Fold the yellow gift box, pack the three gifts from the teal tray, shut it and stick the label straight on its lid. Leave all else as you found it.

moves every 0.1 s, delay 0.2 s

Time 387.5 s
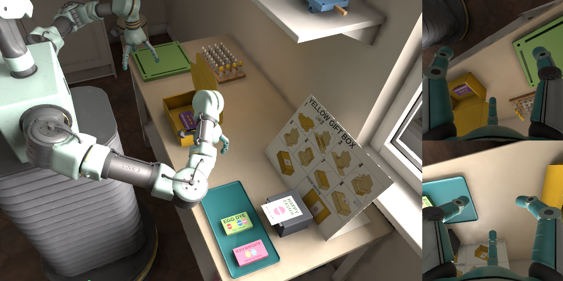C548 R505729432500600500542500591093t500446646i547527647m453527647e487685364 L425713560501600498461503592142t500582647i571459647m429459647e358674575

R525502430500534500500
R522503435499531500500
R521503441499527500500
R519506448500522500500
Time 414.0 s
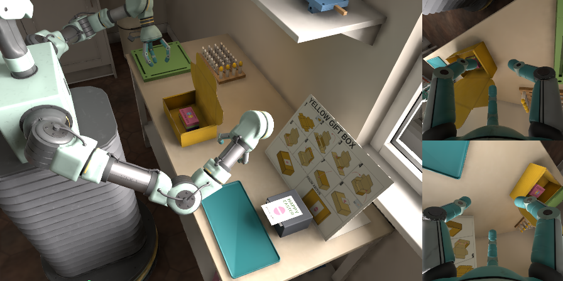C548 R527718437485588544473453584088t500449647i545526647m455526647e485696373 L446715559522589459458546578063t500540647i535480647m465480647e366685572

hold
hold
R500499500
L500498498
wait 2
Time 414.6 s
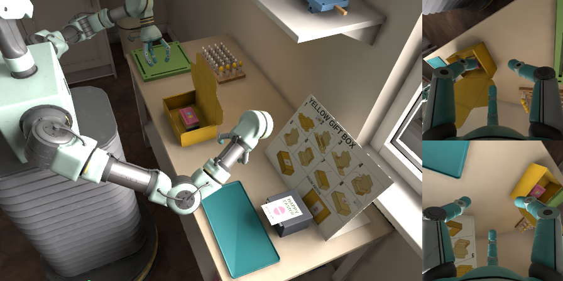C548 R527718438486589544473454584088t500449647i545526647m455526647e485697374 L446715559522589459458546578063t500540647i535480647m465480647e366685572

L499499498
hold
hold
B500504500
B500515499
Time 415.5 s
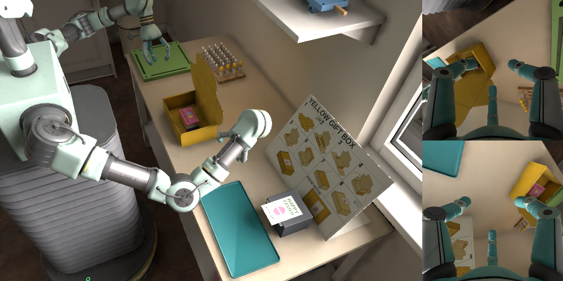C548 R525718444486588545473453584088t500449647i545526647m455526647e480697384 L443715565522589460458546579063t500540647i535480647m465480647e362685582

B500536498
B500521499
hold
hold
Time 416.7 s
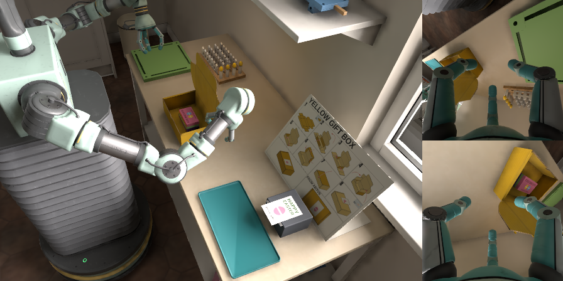C548 R517718462486589544473454585088t500449647i545526647m455526647e474697398 L436715583522588459459547578063t500540647i535480647m465480647e357685597

Rt500501500i499499500m502499500 L557500473
Rt500510499i488493499m512493499 L574501464
Rt500503500i497499500m503499500 L570501464501499500500
Rt500505500i496498500m504498500 L558502465
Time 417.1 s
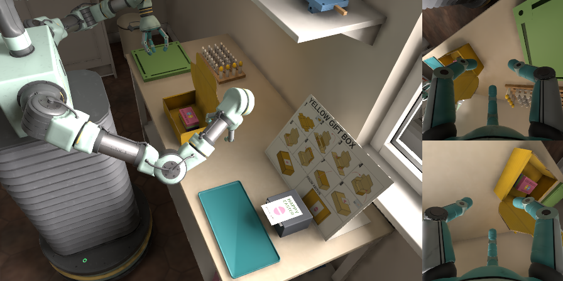C548 R516717461486589544473454585080t500452647i542524647m458524647e474697398 L449716577522588458459547578063t500540647i535480647m465480647e374687593

R497498500t500504500i495497500m505497500 L547502466
R496499504t500516496i480488494m520488494 L534504467e538507475
R495502509t500503500i498499500m502499500 L524505468e529509478
R494506519 L517507470e521511481
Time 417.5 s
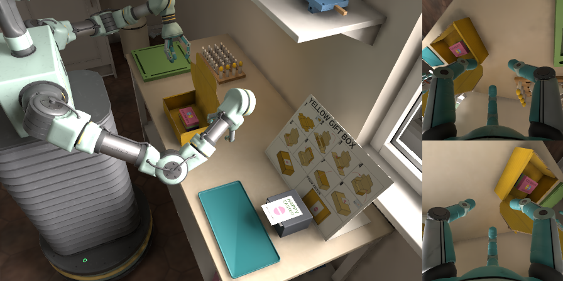C548 R517718461486589544473454585066t500459647i535520646m465520646e474697398 L471717566521589459458546578063t500540647i535480647m465480647e393688584

R492509526 L513508473
R492507523501504501500 L508507480499498500500
R492503514503509502500t500499500 L503504486498494500500
R491499508505520505500 L499501489494484500500
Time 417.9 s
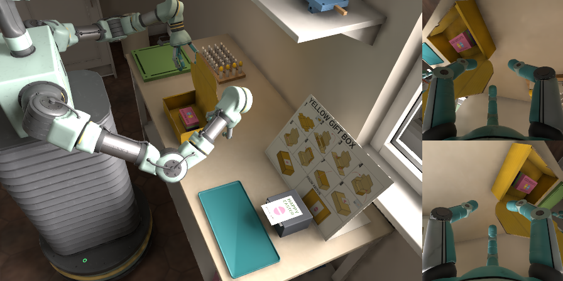C548 R515721469486589544474454585062t500461647i534520646m467520646e473700403 L478720555522589459458546578063t500540647i535480647m465480647e399692579

R488498508507530508500e487521492 L496499487491473501500
R487497510509539510500e483526491 L496497485487463501500
R487497511510542510500e481528492 L497497483486458501500
R490497511510541509500e482526494 L499497484486459500500
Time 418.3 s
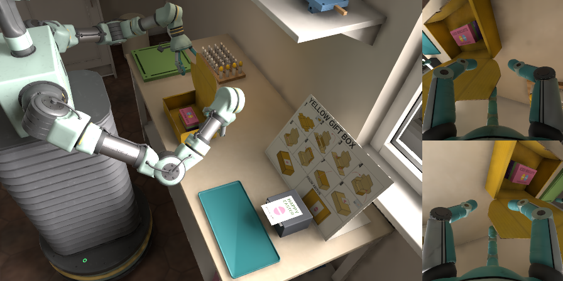C548 R511721473493585553502447585063t500460647i534520647m466520646e469707400 L479721550531586459441551562063t500540647i535480647m465480647e394697580

R492498510509538507500e483523499 L501497485488462500500
R493498510509536505500e483522503 L502497487489463498500
R493498510508536504500e484521508 L502498488491464497500e493518492
R493498509507536504500e487519512 L501498488492464497500e498518489
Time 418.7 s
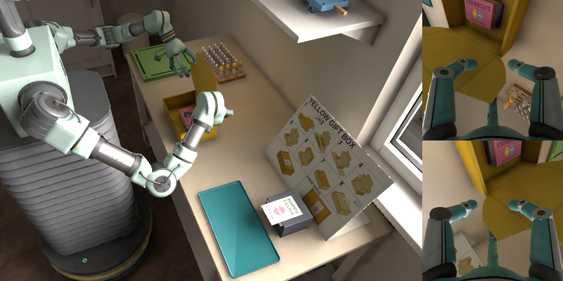C548 R508720477514578560548441565064t500460647i534520647m466520646e462716397 L480720545551579466420558516063t500540647i535480647m465480647e387703581

R492497509505536504500e491514517 L500497488492464499500e506514487
R488497509501535507500e500504522 L498497486494464504500e518504486
R485496509499534510500m500499500e508495526 L495497484495465508500
R485495509502531515500e511491524 L495495482491468510500
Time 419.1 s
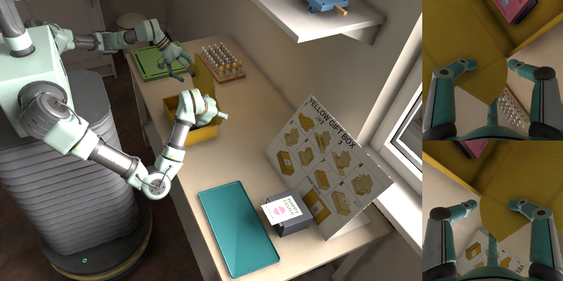C548 R507720480537575554574440532064t500460647i534520646m465521646e459721402 L481720541564575486424560473064t500540647i535480647m465480647e388708577

R486495510508528518500e509491520 L496495482484471509500m502502500
R487494512512523518500m503497500e505494515 L498494482480474506500i501498500m504503499
R487494512512517515500i502503501m504495500e501498511 L499494482480479504500
R487496508509502509500i503503501e497503504 L497495484485493501500i502497500m505505499
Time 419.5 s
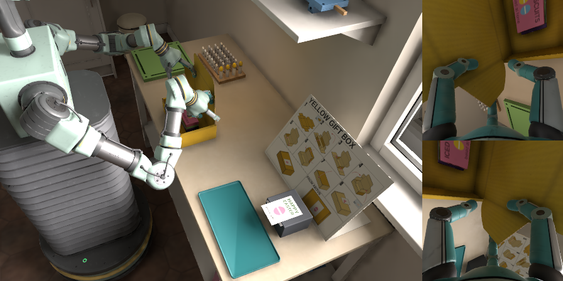C548 R502719483541581542590456498065t500460647i533518646m463523647e462718410 L480719536559581499437546437065t500540647i533482646m462477647e397705573

R486498504505485502500m506494499e494507496 L494497486492509499500i502497500m506506499
R486500498501469495500i501500500m507494499e492510489 L490500490500526496500m507506499
R486501495499460491500i499499500e492508486 L487501492506538494500i500500501m508506499
R487501493498457489500m507495499e495505487 L486502495509542494500i500501500
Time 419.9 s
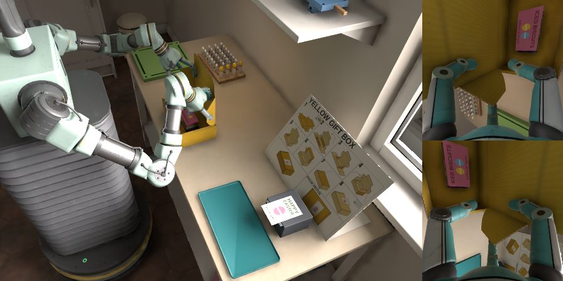C548 R497718486532580550593465497067t500460647i535521647m462521647e460720409 L479718531558581490440535428066t500540647i535479646m462478647e395707573

R489501494497458489500m507497499e499500490 L487501497510542494500m507504499
R491502494495457488500m508498498e505494494 L489502498511543495500m507503499
R493502494493457488500e510488497 L490502499513544496500m507502499
R495501494492460489500m507501499e513485500 L492501500513542497500m507501499
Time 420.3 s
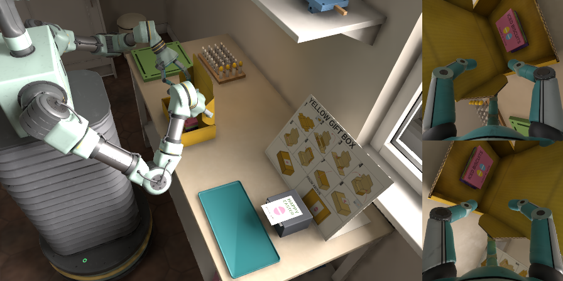C548 R493719484514579560577453544064t500460647i535520647m464517647e460720404 L474719529553579470416546472063t500540647i535480646m464482646e390708576

R497500494493467491500e513485502 L493500501512536498500m507500499
R498499496495478494500m505503500e509490503 L495499501508525499500m507498499
Rm504504500 L497499500504514499500m506497500
R500497495m504506500 L497498502m505496500
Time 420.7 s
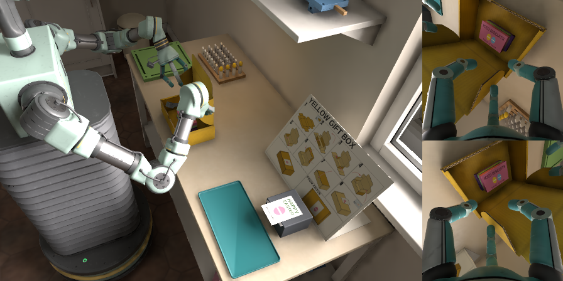C548 R491720482498583555541451576061t500460647i535520647m467515646e464715403 L471720529538583460416549522062t500540647i535480646m466484646e392704577

R503497490m503507500 L497497506m504495500
R509496484 L497497514m503495500
R513496481m501506500 L497496520m502495500
R512495482m500504501 L498496523
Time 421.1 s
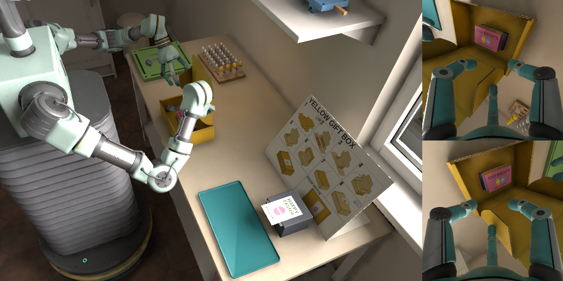C548 R492720479496584554536451579061t500460647i534520647m469519646e464714401 L470720531535584459418549530061t500540647i535480646m468482646e391703578

R506492485500501499500m499503501 L497497522m500497500e494498504
R489480488501506496500m497499501e500496487 L491505518499498502500m497500500
R473468491502511493500m497497500e500493481 L483514513498497504500m496501500
R470460497504517490500e504488485 L476524507496494506500
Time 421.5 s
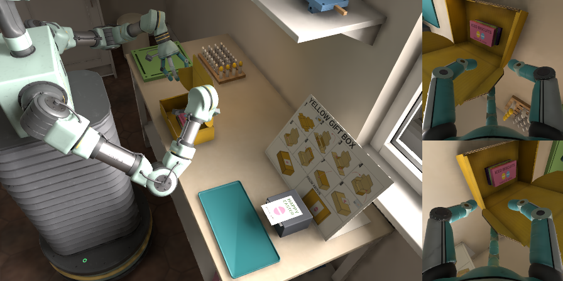C548 R496718473497584554537451579063t500460647i534520647m469523647e465711396 L469719539535584459418549529062t500540647i535480646m470478646e388702581

R479457507504521489500m499498500e512481497 L474529502494493507500m497501500
R492457522505525486500e519476518 L477531497493492508500
R500458535505529484500e524471536 L482530493494492508500
R505462544506530484500e524469550 L487527490494492508500
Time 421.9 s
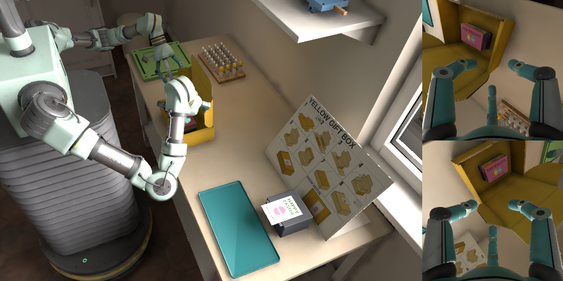C548 R488704473520580556547442567064t500460647i534520647m466520647e469705394 L461728541532584456413544520063t500540647i535480646m466480646e378707582

R507467549507528485500 L490523488494492508500
R512474554506525486500e515468562 L494515491
R516480555505522488500e508475561
R512488539503514492500
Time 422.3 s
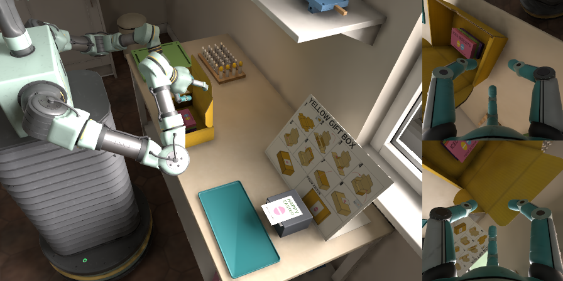C548 R491690490554569548554428543064t500460647i534520647m465520647e476693414 L456738537528583452407536508064t500540647i535480646m465480646e374712580

R505495518502506496500
R500498502
hold
hold
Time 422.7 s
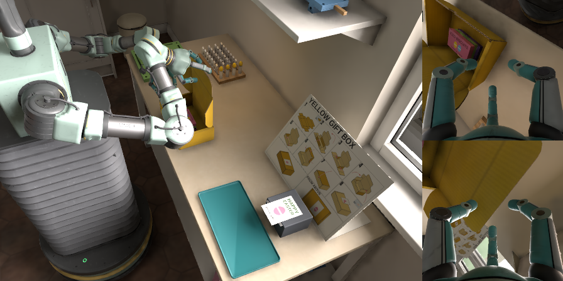C548 R495686503568561540553421532064t500460647i534520647m465520647e476689425 L456739537528583452407536507064t500540647i535480646m465480646e374712580

hold
hold
L499499500
L499499501
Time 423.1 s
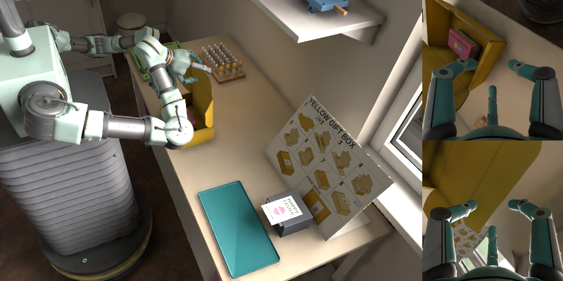C548 R495686503568561541552421532064t500460647i534520647m465520647e476689425 L456739537528583452407536507064t500540647i535480646m465480646e374712580

R498499499
hold
hold
hold
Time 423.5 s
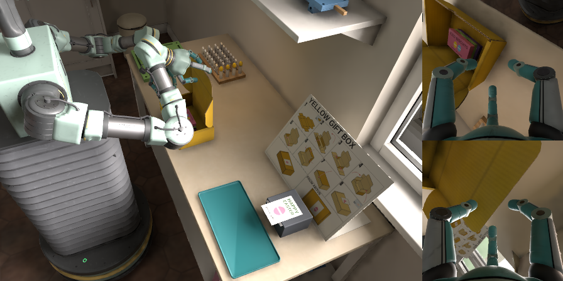C548 R494687503568561541553421532064t500460647i534520647m465520647e476689425 L456739537528583452407536507064t500540647i535480646m465480646e374712580

R512500501501500498500 L494503494
R522502503502499496500 L490508490
R521512502505499492500 L489512489
R510519500507499487500 L493511493
